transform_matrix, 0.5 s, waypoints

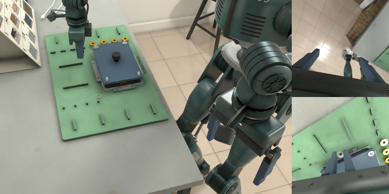R 461 -357 99, 0 -1 -100, -55 -84 1, 18. L 489 343 318, 0 0 -100, 0 -100 0, 110. Base. Camera 864 553 842, -44 -57 -70, -81 58 3
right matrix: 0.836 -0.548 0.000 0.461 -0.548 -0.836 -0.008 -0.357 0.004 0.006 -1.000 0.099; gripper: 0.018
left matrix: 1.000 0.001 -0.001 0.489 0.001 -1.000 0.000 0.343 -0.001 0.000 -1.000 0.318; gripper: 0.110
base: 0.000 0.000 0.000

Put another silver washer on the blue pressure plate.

right matrix: 0.837 -0.548 -0.002 0.434 -0.548 -0.837 -0.003 -0.246 0.000 0.004 -1.000 0.100; gripper: 0.000
left matrix: 1.000 0.000 0.000 0.489 0.000 -1.000 0.000 0.343 0.000 0.000 -1.000 0.319
